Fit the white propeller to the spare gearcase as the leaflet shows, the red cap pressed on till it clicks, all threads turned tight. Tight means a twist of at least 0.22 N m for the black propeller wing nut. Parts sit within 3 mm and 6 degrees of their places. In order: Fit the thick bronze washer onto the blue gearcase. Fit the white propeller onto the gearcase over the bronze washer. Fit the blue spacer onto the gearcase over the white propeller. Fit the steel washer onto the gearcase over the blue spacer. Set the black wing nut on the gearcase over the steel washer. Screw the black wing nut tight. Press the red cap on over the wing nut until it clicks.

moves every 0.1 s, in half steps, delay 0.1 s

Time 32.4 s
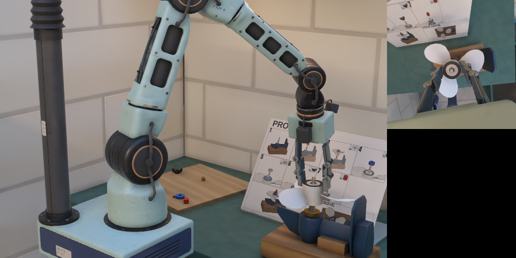C516 R579634613514597519582500443053e498518580

R498522499
R498516499
R498508499
R498504499
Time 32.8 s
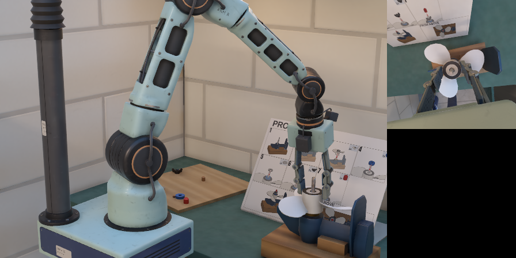C516 R579639613514597519582500443053e501519582

hold
hold
R498500499500500500519
hold
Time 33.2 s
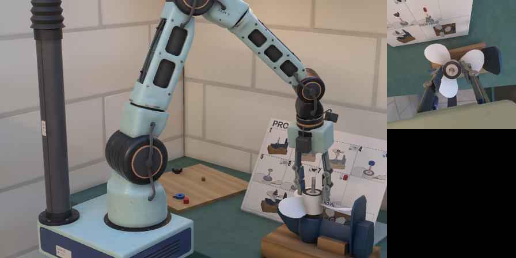C516 R579639613514597519582500443054e501519582

hold
hold
hold
hold
R500476500
